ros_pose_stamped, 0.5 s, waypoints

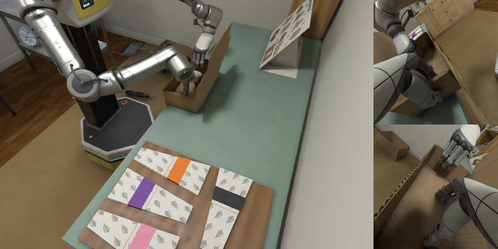R 613 -25 817, 3 0 -100, 5 100 1, 96, tips 10 -3 134, 25 114 134, 7 104 134, -11 109 131. L 569 155 847, 1 -7 -100, -5 100 -7, 11, tips 17 -38 133, 24 -65 134, 7 -66 134, -11 -68 130. Base. Camera 947 -754 1525, -28 58 -76, 90 44 0
right_pose: {position: {x: 0.6131, y: -0.0246, z: 0.8168}, orientation: {x: 0.024, y: 1.000, z: 0.002, w: 0.016}}
right_gripper: {position: 0.0961}
right_thumb: {thumb_x: 0.0098, thumb_y: -0.0030, thumb_z: 0.1343}
right_index: {index_x: 0.0245, index_y: 0.1144, index_z: 0.1341}
right_middle: {middle_x: 0.0069, middle_y: 0.1041, middle_z: 0.1339}
right_ring: {ring_x: -0.0113, ring_y: 0.1092, ring_z: 0.1314}
left_pose: {position: {x: 0.5689, y: 0.1548, z: 0.8466}, orientation: {x: -0.023, y: 0.999, z: -0.033, w: 0.004}}
left_gripper: {position: 0.0114}
left_thumb: {thumb_x: 0.0166, thumb_y: -0.0378, thumb_z: 0.1325}
left_index: {index_x: 0.0242, index_y: -0.0651, index_z: 0.1345}
left_middle: {middle_x: 0.0066, middle_y: -0.0658, middle_z: 0.1341}
left_ring: {ring_x: -0.0114, ring_y: -0.0676, ring_z: 0.1305}
base: {forward: 0.0000, left: 0.0000, turn_left: 0.000}

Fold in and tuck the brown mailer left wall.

right_pose: {position: {x: 0.6122, y: -0.0278, z: 0.8041}, orientation: {x: 0.022, y: 1.000, z: 0.002, w: 0.010}}
right_gripper: {position: 0.1004}
right_thumb: {thumb_x: 0.0089, thumb_y: -0.0048, thumb_z: 0.1341}
right_index: {index_x: 0.0244, index_y: 0.1138, index_z: 0.1342}
right_middle: {middle_x: 0.0069, middle_y: 0.1081, middle_z: 0.1350}
right_ring: {ring_x: -0.0112, ring_y: 0.1096, ring_z: 0.1313}
left_pose: {position: {x: 0.5700, y: 0.1550, z: 0.8449}, orientation: {x: -0.023, y: 0.989, z: -0.146, w: 0.005}}
left_gripper: {position: 0.0002}
left_thumb: {thumb_x: 0.0170, thumb_y: -0.0612, thumb_z: 0.1241}
left_index: {index_x: 0.0233, index_y: -0.0530, index_z: 0.1300}
left_middle: {middle_x: 0.0061, middle_y: -0.0594, middle_z: 0.1320}
left_ring: {ring_x: -0.0114, ring_y: -0.0639, ring_z: 0.1297}
base: {forward: 0.0000, left: -0.0001, turn_left: 0.000}
